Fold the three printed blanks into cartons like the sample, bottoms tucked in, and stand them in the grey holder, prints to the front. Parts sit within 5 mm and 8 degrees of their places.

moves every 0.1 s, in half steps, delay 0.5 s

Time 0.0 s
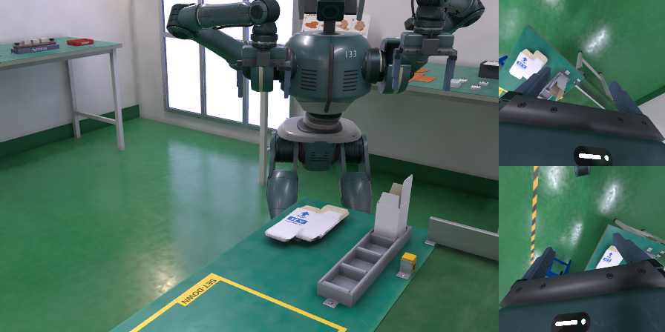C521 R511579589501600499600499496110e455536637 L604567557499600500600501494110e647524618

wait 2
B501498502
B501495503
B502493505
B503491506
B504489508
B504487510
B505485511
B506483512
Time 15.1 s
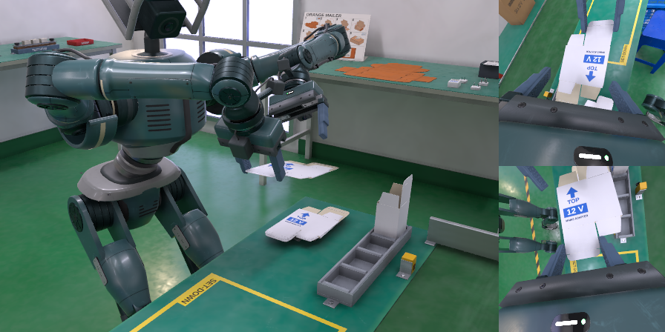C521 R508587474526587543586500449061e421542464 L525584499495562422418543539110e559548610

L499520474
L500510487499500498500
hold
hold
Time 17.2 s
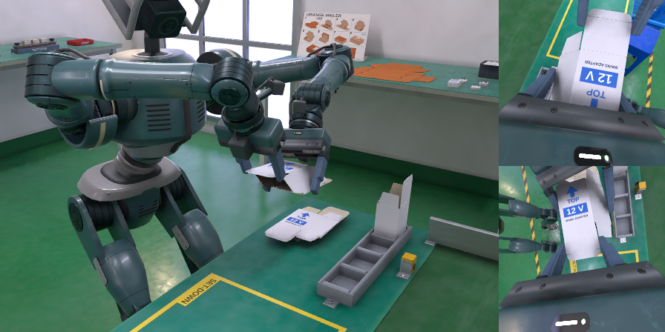C521 R509587474526587543586499449061e421542464 L520602484470568433414510549089e559560592

L494502505
L497500503
hold
hold
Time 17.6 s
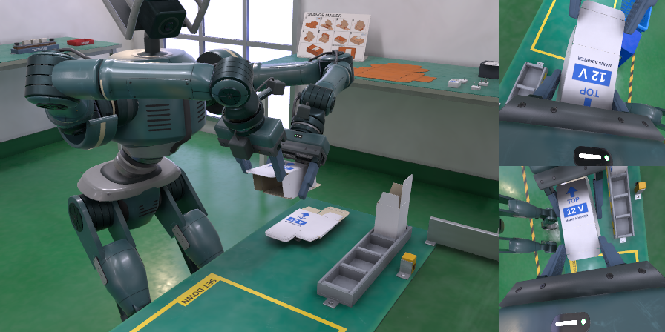C521 R508587474526587543586500449061e421542464 L516603486462569439414498552075e559562592

L500500500499500498490
hold
hold
hold
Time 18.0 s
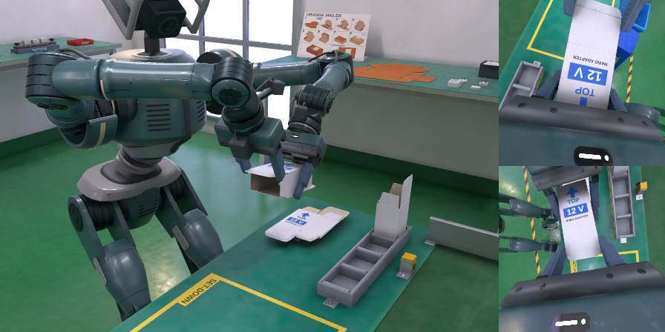C521 R508587474525587543586500449061e421542464 L515603487462569438414499552070e559562592

hold
hold
hold
hold
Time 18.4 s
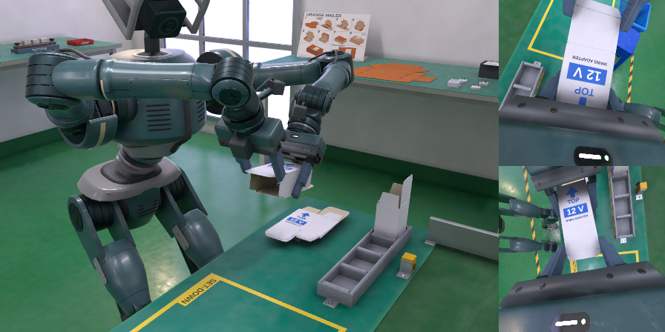C521 R508587474526587543586500449061e421542464 L515603487463569438414500552063e559562592

R500500500500500500519
hold
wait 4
R501502502505500496500
R504506505513500491500
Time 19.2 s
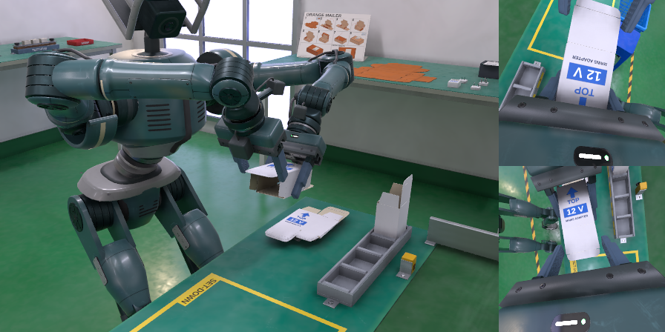C521 R508587474526587543586500449080e421542464 L515603487463569438414500552063e559562592

R505512509528500484500
R508516512541500478500
R509518513548500472500
R509516513551500470500e479570479
R507514515551498470500
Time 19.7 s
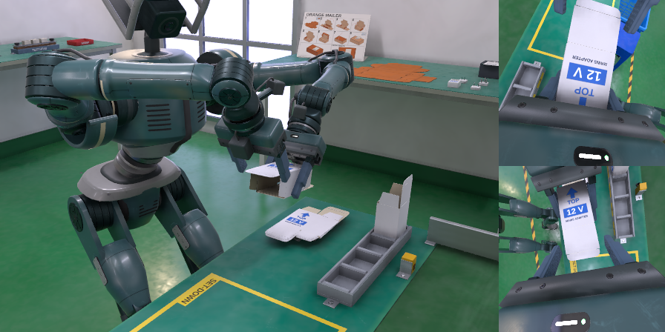C521 R509587475527585545586499449080e420544463 L515603487463569438414500552063e559562592

R506514513551500470500
R505514509544500475470
R504508505533500480500
R504504505521500487460
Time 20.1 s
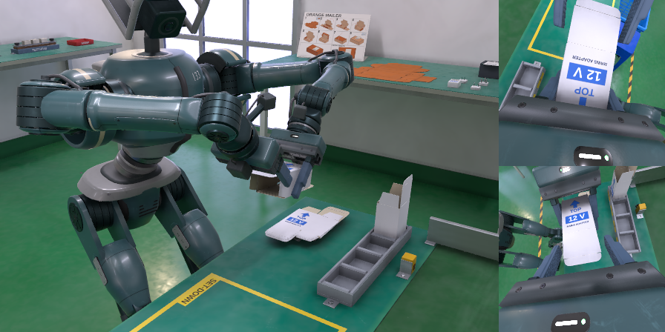C521 R510591478542557571586500449080e415558458 L515603487463569438414500552063e559562592

R501502502509500495460
R500500500502500499460
R498500501500500500490
R498500501500500500469
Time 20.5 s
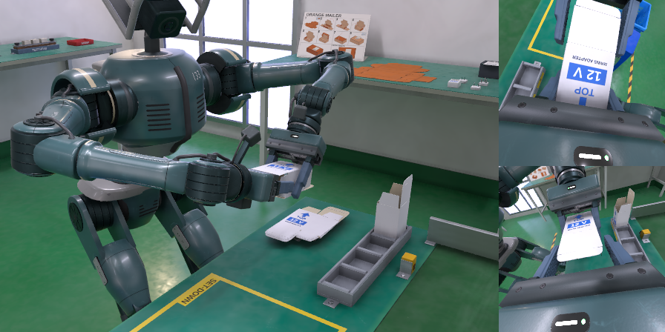C521 R512593479549527583586500450072e414573456 L515603487463569438414500552063e559561592

hold
hold
hold
hold
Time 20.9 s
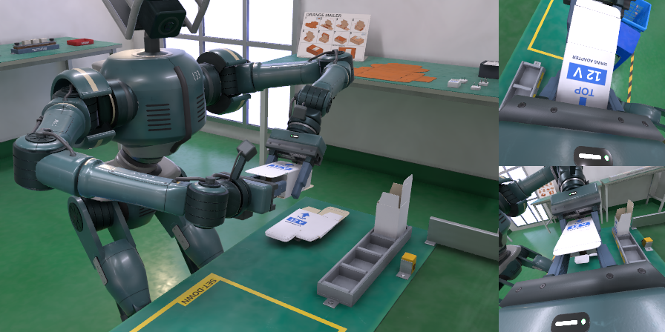C521 R512593479550519585586499450036e414575456 L515603487463569438414500552063e559561592

hold
R501502502503504519500
R500508506507512554500
R494508508515516564500e498454501
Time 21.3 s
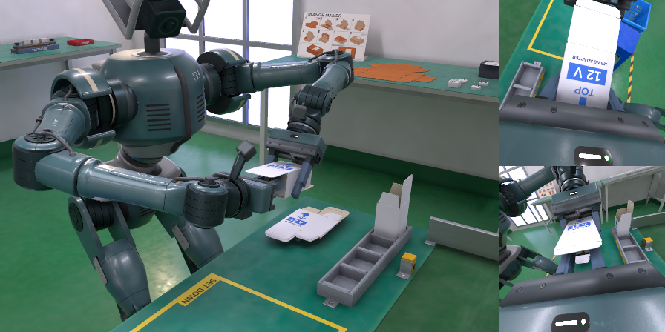C521 R512594480550519585586499450016e413575456 L515603487463569438414500552063e559561592

R489504509522514544500e487478500
R487500506528508521507
R490496506531504502500
R493494504527502495511
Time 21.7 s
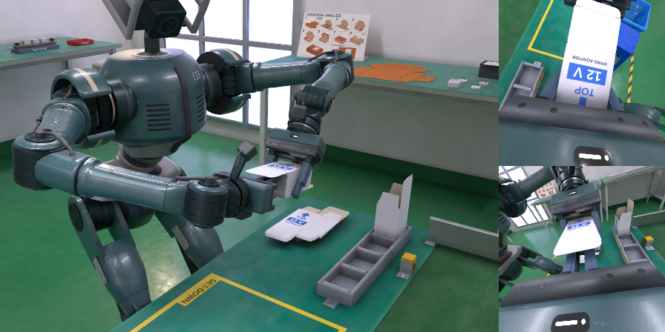C521 R512594480549526583583516447010e414572456 L515603487463569438414500552063e559561592

R494492502521500490500
R495494504510500487507
R495494504498498483500
R494492505487498482504
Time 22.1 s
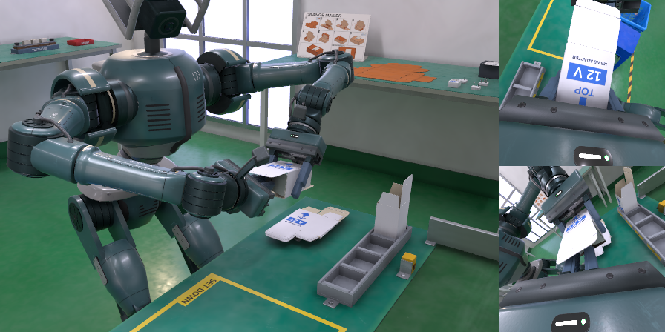C521 R510595482549522584574541446017e411572456 L515603487463569438414500552063e559562592

R495492507479496481500
R497490505481498493500
R500486503488500510500
R501484502502504530500
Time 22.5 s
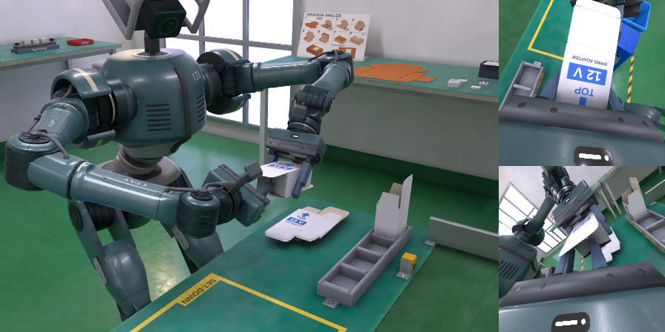C521 R508593482550508586577541451031e410576456 L515603487463569438414500552063e559562592

R504484502518510548500e507462502
R507486499532514559500e513466502
R509488498542516567500
R510494494550516571500
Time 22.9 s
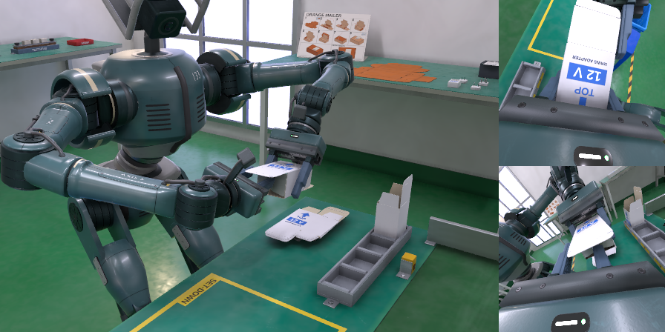C521 R507591483550515585580529448035e408572456 L515603487463569438414500552063e559562592

R512498490556514568500
R514504488560512564492
R514510488563508562500e530516501
R508518488553504544500e524524500
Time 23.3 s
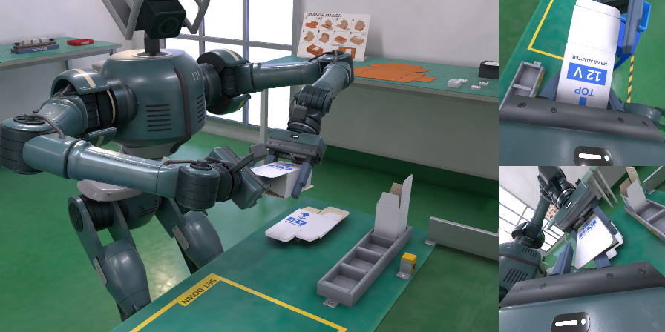C521 R509588483549520585560563451035e410566456 L515603487463569438414500552063e559562592

R502524490531502515500e513530500
R496528493517500498500e510532499
R495526494512500492500
R496524493
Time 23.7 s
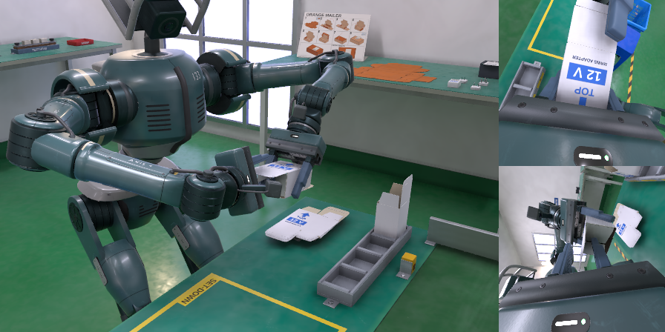C521 R511588481550505587509599489027e415568457 L515603487463569438414500552063e559562592

R494522490496500501500
R494520490484500509500
R495520491470500518500
R499514496464500520500 L500500500
